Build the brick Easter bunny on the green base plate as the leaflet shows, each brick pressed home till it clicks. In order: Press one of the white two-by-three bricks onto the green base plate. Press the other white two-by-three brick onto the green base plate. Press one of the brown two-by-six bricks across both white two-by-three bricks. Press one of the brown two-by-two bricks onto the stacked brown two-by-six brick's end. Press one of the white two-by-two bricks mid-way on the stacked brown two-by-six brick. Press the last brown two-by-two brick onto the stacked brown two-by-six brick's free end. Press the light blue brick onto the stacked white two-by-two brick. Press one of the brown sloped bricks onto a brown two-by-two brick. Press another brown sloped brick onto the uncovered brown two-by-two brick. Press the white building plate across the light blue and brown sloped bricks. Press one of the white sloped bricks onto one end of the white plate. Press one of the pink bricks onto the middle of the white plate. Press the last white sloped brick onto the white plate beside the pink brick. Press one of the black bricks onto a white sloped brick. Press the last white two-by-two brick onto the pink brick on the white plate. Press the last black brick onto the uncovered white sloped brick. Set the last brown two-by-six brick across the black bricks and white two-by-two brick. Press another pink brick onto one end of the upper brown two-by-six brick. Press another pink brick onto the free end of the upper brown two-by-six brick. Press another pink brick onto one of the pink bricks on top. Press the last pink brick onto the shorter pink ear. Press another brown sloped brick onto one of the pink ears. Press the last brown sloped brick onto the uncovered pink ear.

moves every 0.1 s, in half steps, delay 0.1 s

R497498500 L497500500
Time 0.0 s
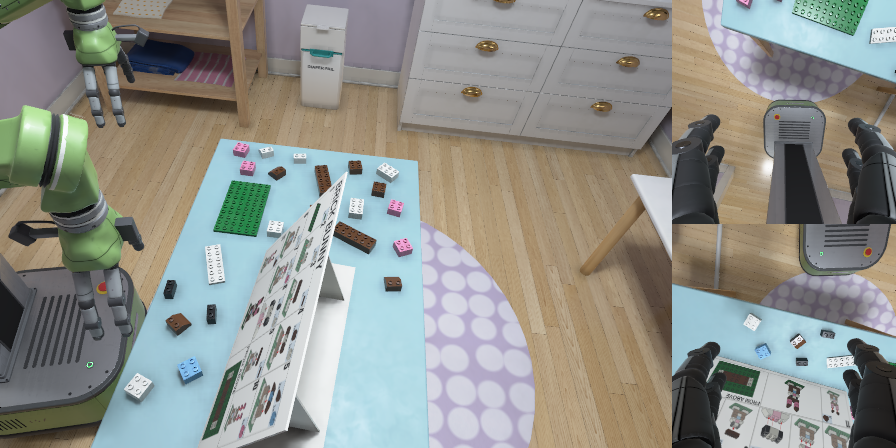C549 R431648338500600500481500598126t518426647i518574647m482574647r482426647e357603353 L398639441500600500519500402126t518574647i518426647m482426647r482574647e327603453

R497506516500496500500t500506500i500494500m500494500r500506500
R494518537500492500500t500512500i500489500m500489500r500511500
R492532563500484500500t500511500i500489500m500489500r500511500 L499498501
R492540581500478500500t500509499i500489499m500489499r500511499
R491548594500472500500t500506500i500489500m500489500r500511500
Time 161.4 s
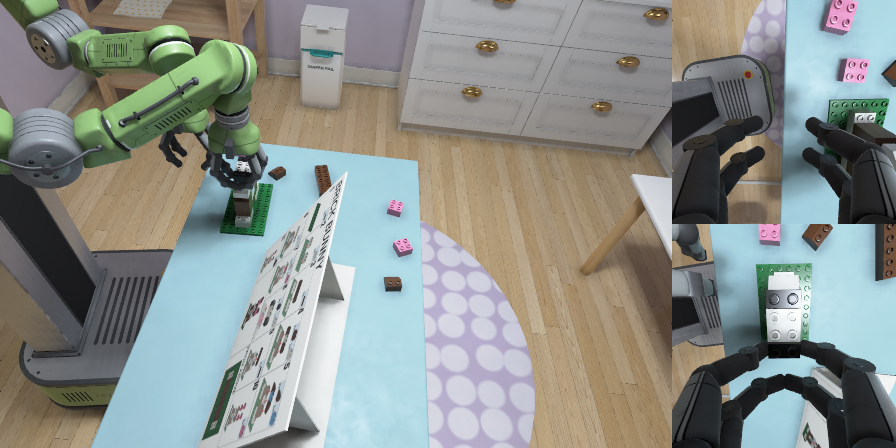C549 R461666415499600501600501499025t519480645i518521646m482505640r482495640e399626384 L430675441500600500600500493043t518529647i518471647m482471646r482529646e366629474

R500506500
R504508498
R504518498
R504526501
R504522501
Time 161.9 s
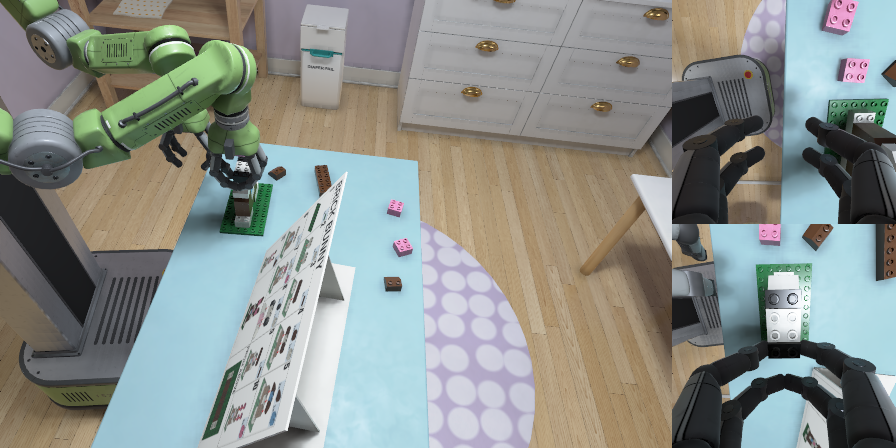C549 R460666415499600501600501499025t519481645i518521646m482505640r482495640e398627384 L430675441500600500600500493043t518529647i518471647m482471646r482529646e366629474

hold
hold
hold
L506504500
Le481506510
Rt500527488i500462481m500478487r500522487 L506504502
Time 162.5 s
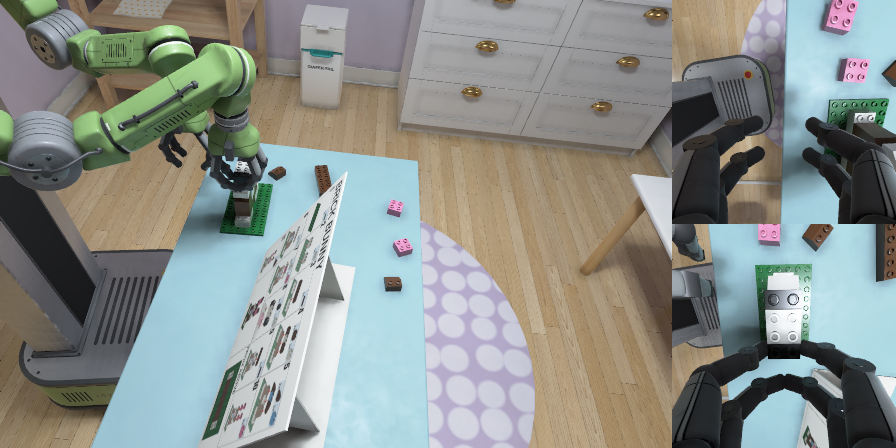C549 R460667415499600502600501499025t519480645i518521645m482505640r482495640e398627384 L430675441500600500600500493043t518529647i518471647m482471646r482529646e367630473

R503514500499500501500t500509497i500486496m500492496r500508496 L511504523500498500500
R503510500t500499500i500500501m500500501r500500501 L517502547501496501500
R503510500t500499500i500501500m500501500r500499500 L525502571501494501500
R503508500t500499500i500501500m500501500r500499500 L529502587500492500500
Rt500498500i500501499m500501499r500498499 L531500597500492500500
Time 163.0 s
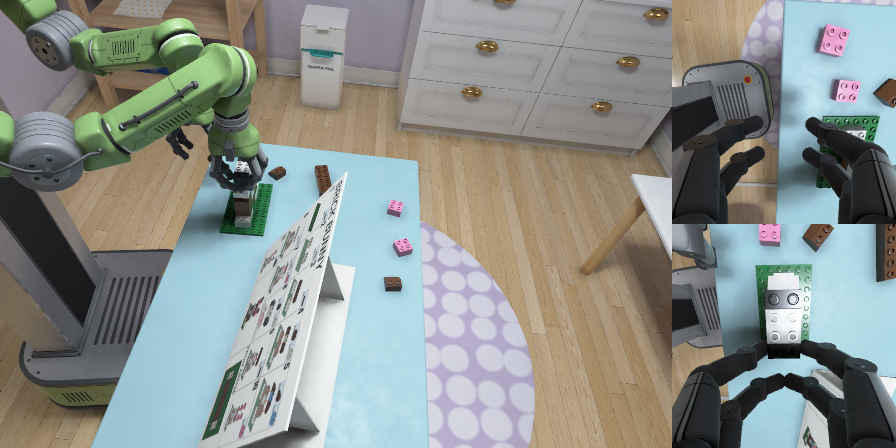C549 R460667415499600502600501499029t519478646i518523646m482507642r482494641e398628384 L433675450500600500600500495043t518529647i518471647m482471646r482529646e366630473

R501498501t500494500i500505500m500508501r500492501 L531500600503490500500
R503480503t500491500i500508500m500516503r500484503 L533500601503488500500
R502462510500496500500t500494501m500517505r500483505 L529502603503488500500
R494454534500480500500t500499501i500502501m500514504r500486504 L519502605503488500500
R482458562500460500500m500508502 L511500606503488500500
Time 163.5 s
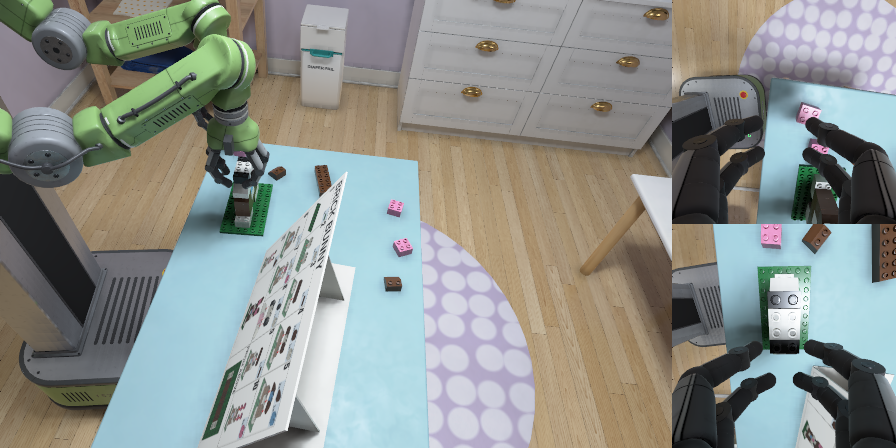C549 R460662416499600502600501500044t519470646i518530646m482520644r482480644e399625384 L440674476500600499600500505043t518529647i518471647m482471646r482529646e369628473

R477476581500444500500t500501500i500498500m500505501r500495501e477456514 L501500608500488500500e483496498
R474496587500436500500i500499500e476474506 L491500607500488500500e487492499
R474508584500434500500 L481502603503486500500
R478512576500434500500 L472504601504486501500
R479512572501434501500 L468502600503488500500
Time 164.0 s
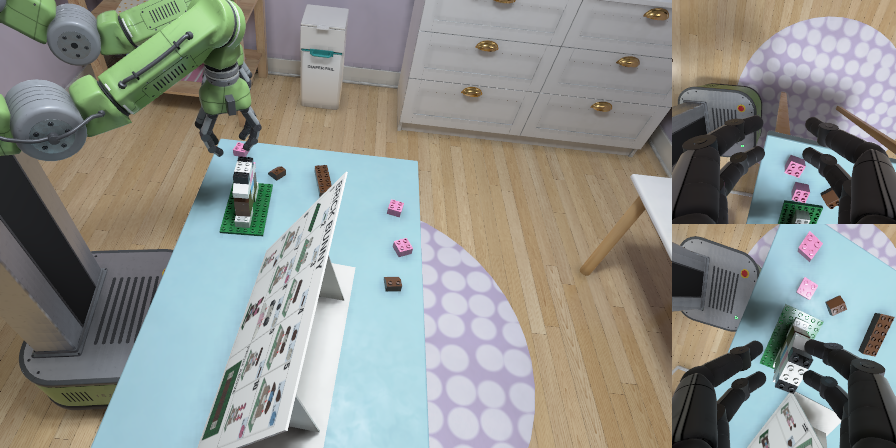C549 R453656435499600500588501547042t519471647i518529647m482528646r482472646e400617391 L439673504500600499599500516043t518529647i518471647m482471646r482529646e373627475

R480510571501434501500 L463500599501490501500
R479510569500434500500 L463500596501490501500
R480510568501434499500 L464500591501492501500
R480510568503434500500 L471502578503494500500
R480510568503434500500 L478502558503494500500
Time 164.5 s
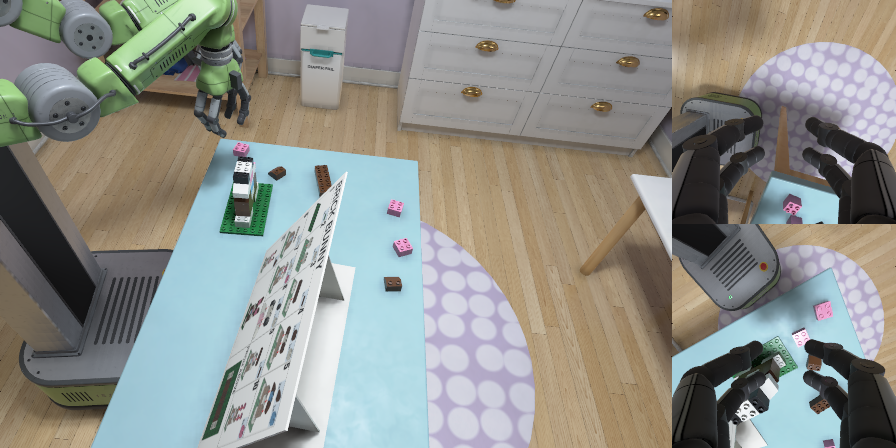C549 R447658454499600499546501589042t519471647i518529647m482529646r482472646e401615400 L429672529500600499597500526043t518529647i518471647m482471646r482529646e376625480

R480508568503434500500 L489502530
R480508568500434500500 L499502510501500501500
R479508569500434500500
R477510574503434500500
R476510578503434500500 L503504500
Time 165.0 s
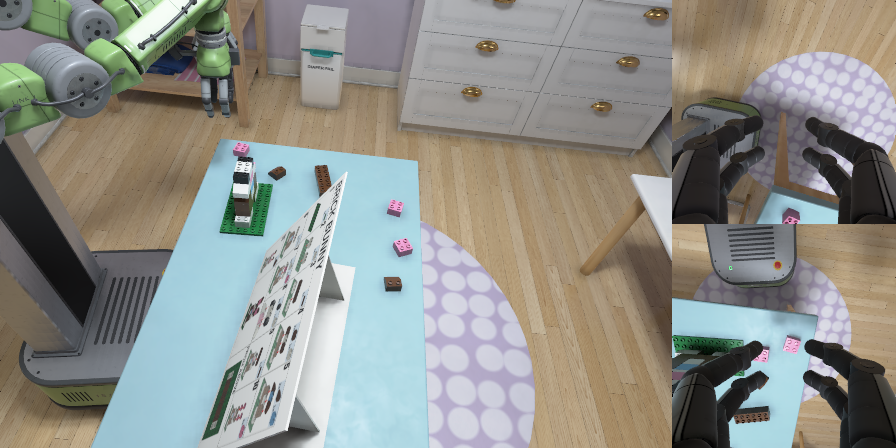C549 R441659472499600498487501599042t519471647i518529647m482529646r482472646e403611411 L425672537500600500596500528043t518529647i518471647m482471646r482529646e377625483

R474514581503434500500
R474528584503436500500
R476544578503442500500e483490546
R486556552503464500500
R496560523
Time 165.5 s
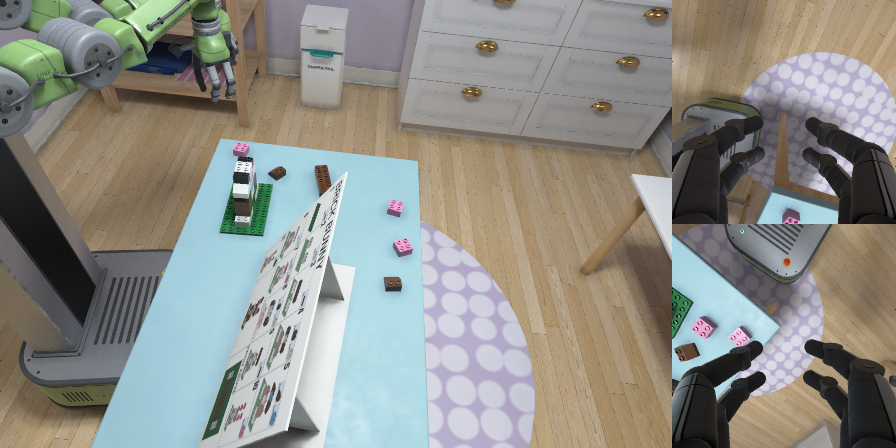C549 R434664492500600499434501575042t519471647i518529647m482529646r482471646e403607425 L425672537500600500596500528043t518529647i518471647m482471646r482529646e377625482

R500542506
R503518500
hold
R504504501500500500500
hold
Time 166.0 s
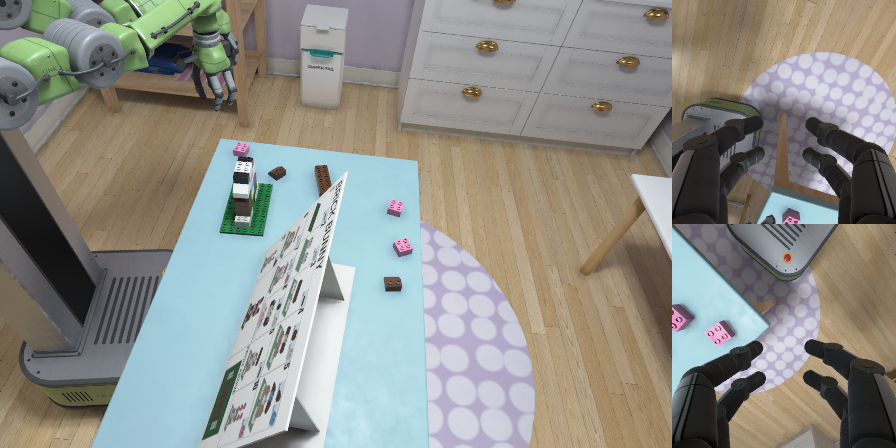C549 R432672495500600500430500571042t519471647i518529647m482529646r482471646e403609426 L425672537500600500596500528043t518529647i518471647m482471646r482529646e377625482

hold
hold
B500502497
B499506493
B497511487
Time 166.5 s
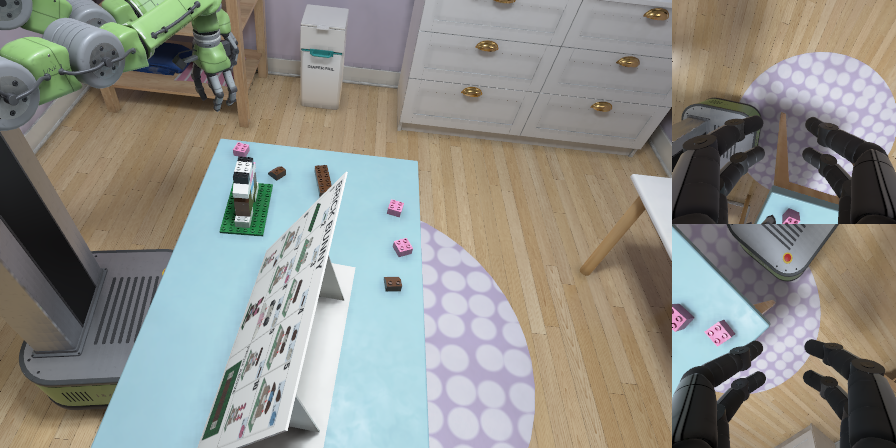C549 R433672495500600500430500571042t519471647i518529647m482529646r482471646e403609427 L425672537500600500596500527043t518529647i518471647m482471646r482529646e377625483

B496515482
B496519477
B496524472
B495528467
B494532461
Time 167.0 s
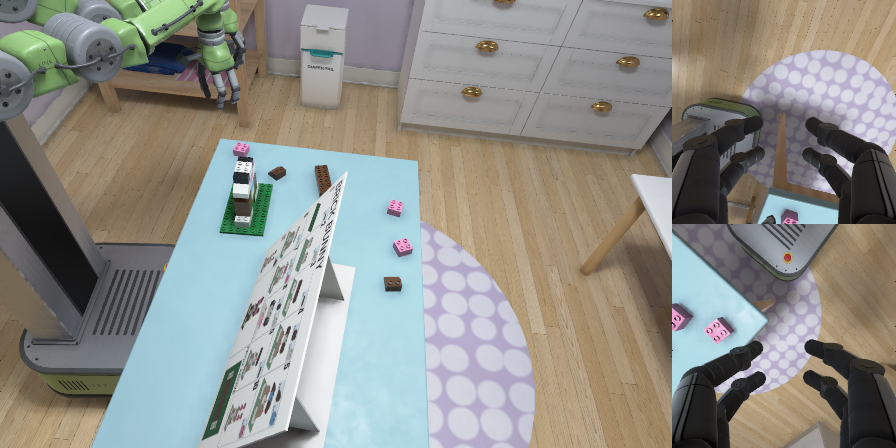C549 R435672498500600500435500576042t519471647i518529647m482529646r482471646e401609432 L431672540500600500598500521043t518529647i518471647m482471646r482529646e379625489

B493535457
B492539452
B492543449
B492547444
B492549441
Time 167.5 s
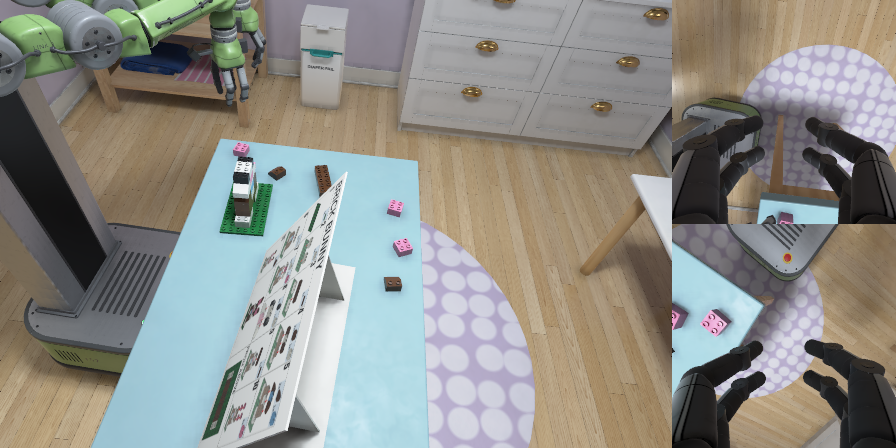C549 R442672502500600500449500586042t519471647i518529647m482529646r482471646e397609443 L444672545500600500600500504043t518529647i518471647m482471646r482529646e385625503

B491552437
B491555434
B491558431
B491559429
B490561427
